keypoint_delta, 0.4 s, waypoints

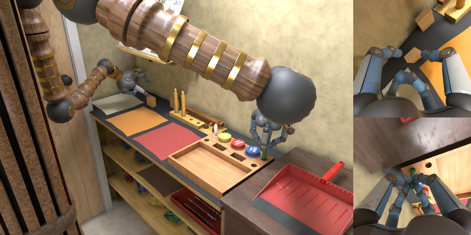R 308 613 946, -2 99 16, -89 -9 45, 11, tips 0 -15 178, 15 0 178, 0 16 179, -16 0 178. L -228 630 1569, 57 71 42, 59 0 -80, 70, tips 0 45 179, 50 0 179, 0 -45 179, 26 0 114. Base. Camera 1531, -2 46 89, 100 5 0

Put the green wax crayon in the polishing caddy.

R500510500490499505509501495t500508495i488500493m500489494r511500494 L500500500502500496497500503t500500500i500500500m500499501r500500500 B500500500
